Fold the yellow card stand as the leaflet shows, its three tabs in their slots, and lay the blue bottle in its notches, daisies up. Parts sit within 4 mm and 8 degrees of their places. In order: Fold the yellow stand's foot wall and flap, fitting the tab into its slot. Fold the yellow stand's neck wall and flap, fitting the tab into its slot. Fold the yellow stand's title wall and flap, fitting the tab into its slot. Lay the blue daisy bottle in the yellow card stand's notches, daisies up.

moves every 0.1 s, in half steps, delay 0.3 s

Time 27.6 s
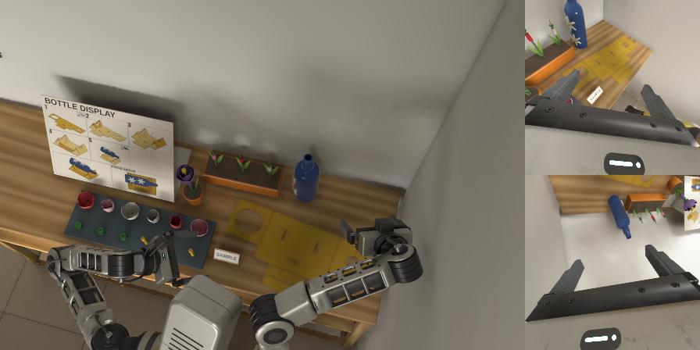C566 R541813353481574565402485488110e486790294 L439855346580555524525506403110e341872347

hold
E500490
E500465
E500433
E500407
E500399
E500413
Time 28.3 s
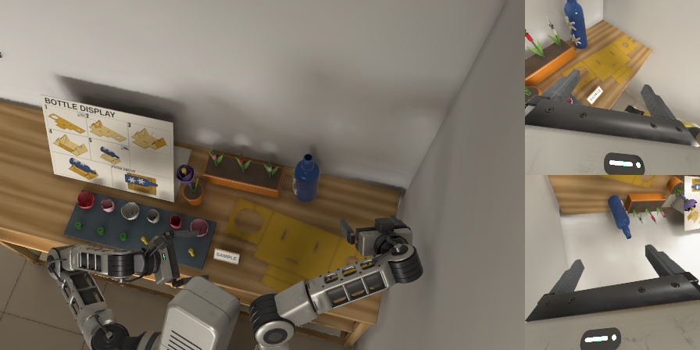C566 R541813353481574565402485488110e486790294 L439855346580555524525506403110e341872347

E500444
hold
hold
hold
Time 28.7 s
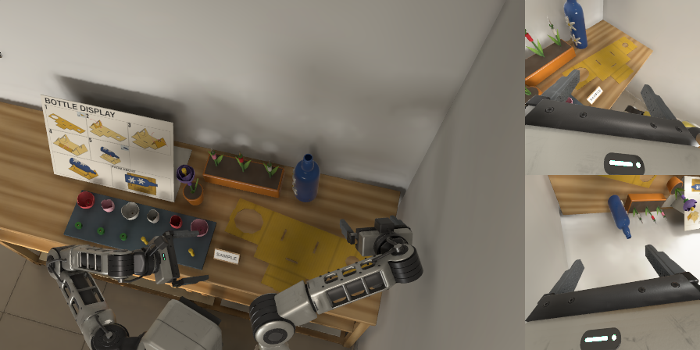C566 R541813353481574565402485488110e486790294 L439855346580555524525506403110e341872347

hold
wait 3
R503496505501498495500
R511488514504496484500
R521474532507492468500
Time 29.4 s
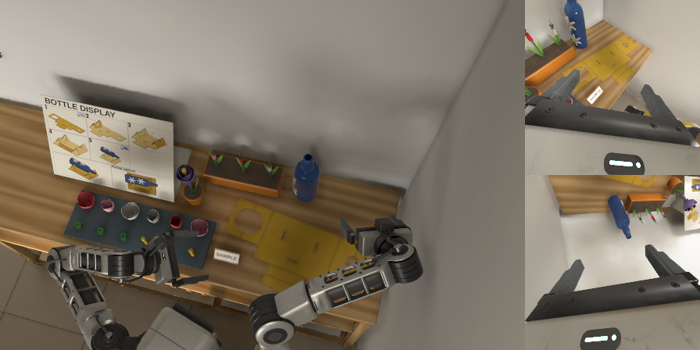C566 R541813353481574565402485488110e486790294 L439855346580555524525506403110e341872347

R528458548511488452500
R532440562513484436500e501506509
R528418574517480423500e499506510
R519400584519476414500e499508514
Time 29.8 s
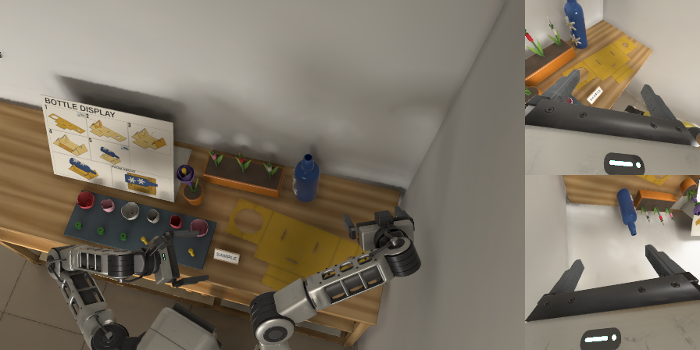C566 R544808358491574567401502484110e486791295 L439855346580555524525506403110e341872347

R504386593519474407500e499510517
R486374594521474402500e499512517
R462368590521474402500e496512516
R441370581521476406500
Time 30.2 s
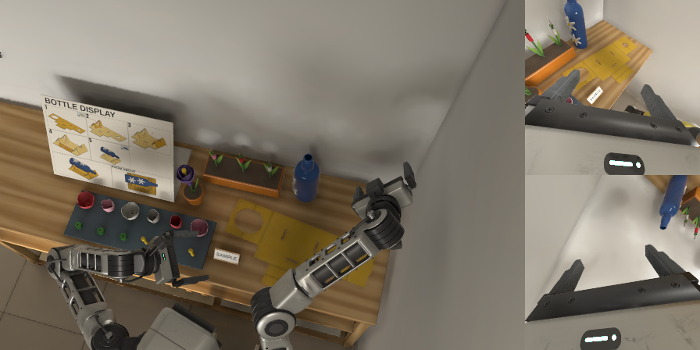C566 R549790375519562576423558473110e487792298 L439855346580555524525506403110e341872347

R428380571520478416500
R422396557519482426500
R428418543517486439500
R438438529515488454500
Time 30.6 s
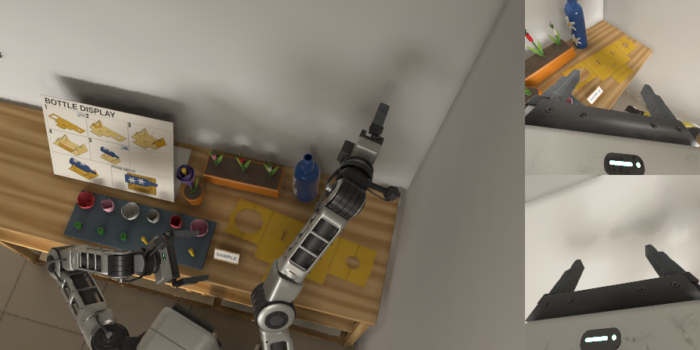C566 R540763393537529589485596475110e487795302 L439855346580555524525506403110e341872347

R459460517509492472500
R482482508505496488500
hold
hold
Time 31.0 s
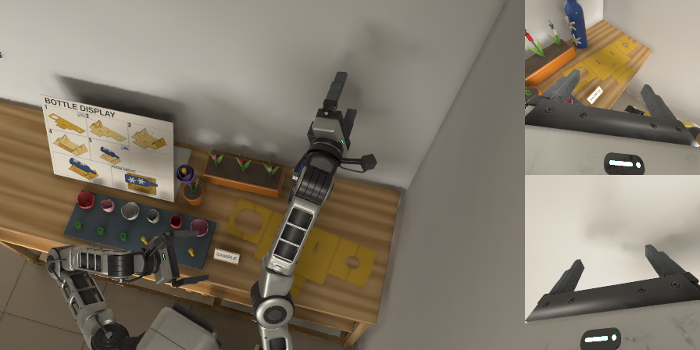C566 R526747401534504594527595486110e486797305 L439855346580555524525506403110e341872347

R500500500500500500500
E502510
E508534
E516568
E523599
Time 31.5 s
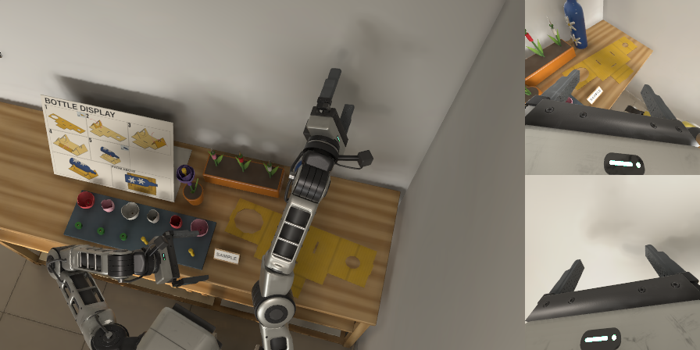C566 R524745402533502594530595488110e487797305 L439855346580555524525506403110e341872347

E527617
E527618
E523601
E516569
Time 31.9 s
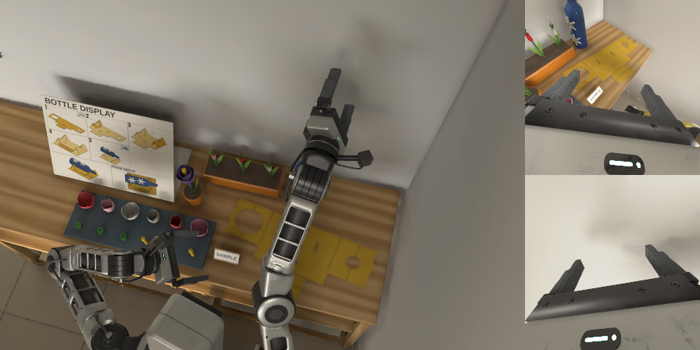C566 R524745402533502594530595488110e487797305 L439855346580555524525506403110e341872347

hold
hold
hold
hold
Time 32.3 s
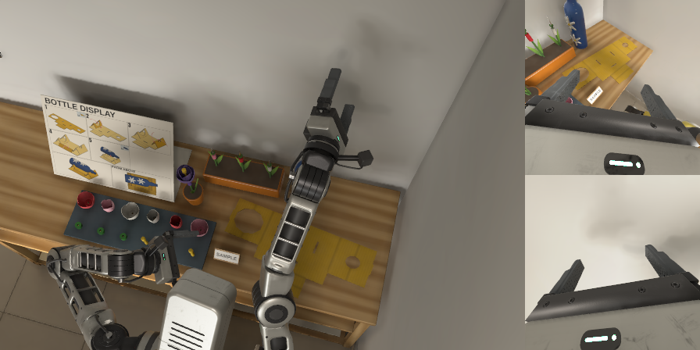C566 R524745402533502594530595488110e487797305 L439855346580555524525506403110e341872347

hold
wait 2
R500496500e497494497 L500496500
R500484500e497484497 L500484500e500484500
R499470498e497470499 L500470500e500472500
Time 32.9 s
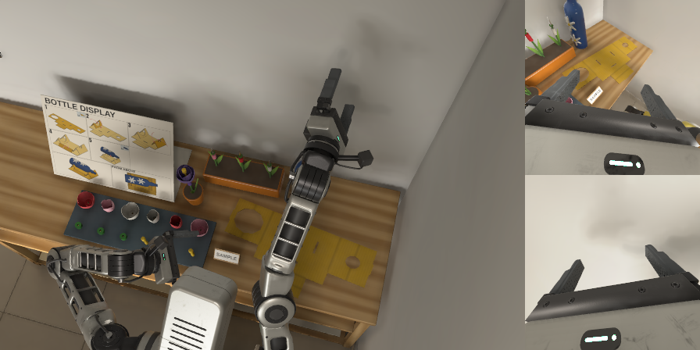C566 R524745402533502594530595488110e487797305 L439855346580555524525506403110e341872347

R500460500e504462500 L500460500e501460502
R500450500e522458502 L500450500e504452505
R501448502e534460504 L500446500e505450507
R501452502e518460502 L500452500e503454503
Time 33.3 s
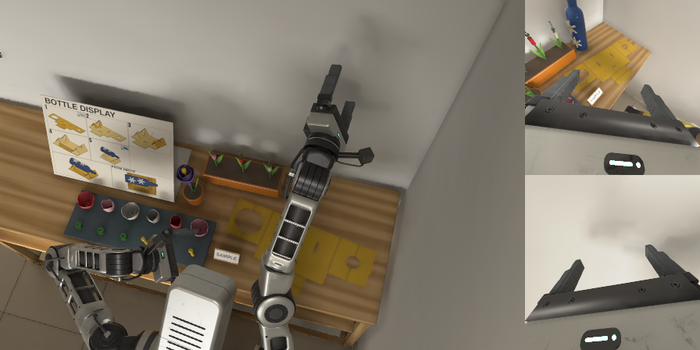C566 R524741402533502594530595488110e487793305 L439850346580554524525506403110e342868347

R500458500e497458499 L500460500e499458498
R498458501e493458498 L500462500e499460498
R500456500e500458500 L500458500e500458500
R502458499e496458500 L502458499e500458500
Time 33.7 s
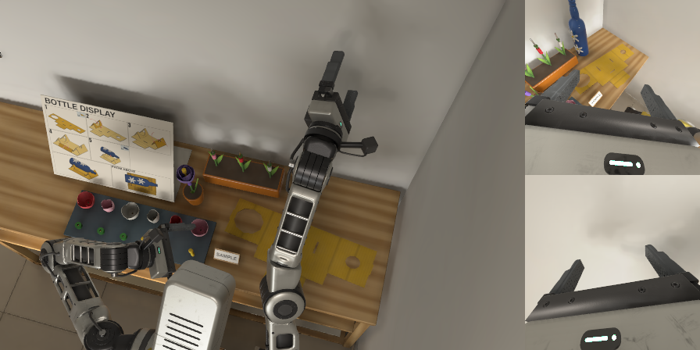C566 R525730402533502594530595488110e491785305 L439840346580555524525506403110e342858348

R500460500e496458500 L500458500e500458500
R498456501e502458499 L499458498e500458500
R500456500e500456500 L500458500e500458500
R502462499e487456499 L500462500e497460497
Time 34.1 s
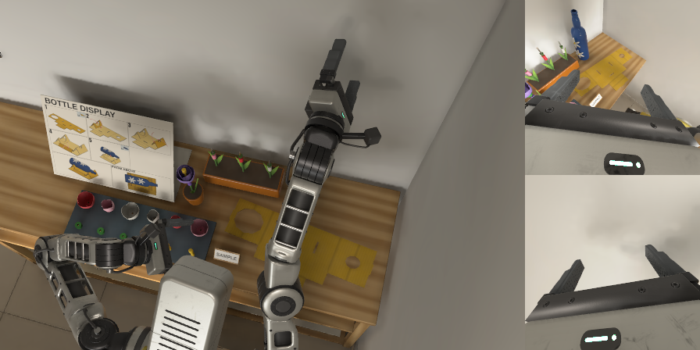C566 R525721402533502594530595488110e490775305 L439831346580555524525506403110e342849348

R500470500e468456495 L500470500e493466494
R496482501e475472497 L500482500e496478495
Re491492499
hold
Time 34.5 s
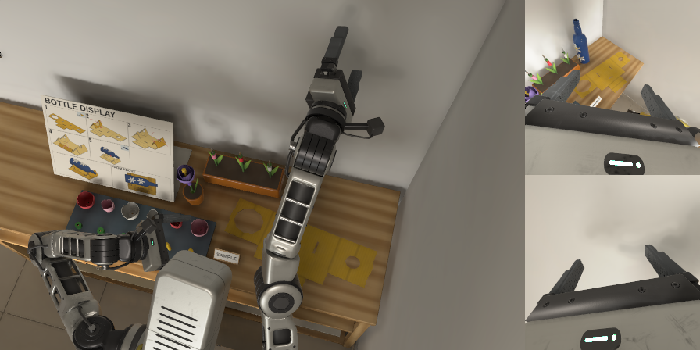C566 R525712402533502594530595488110e490766305 L439822346580555524525506403110e342840347

hold
hold
hold
R528506500501512497500
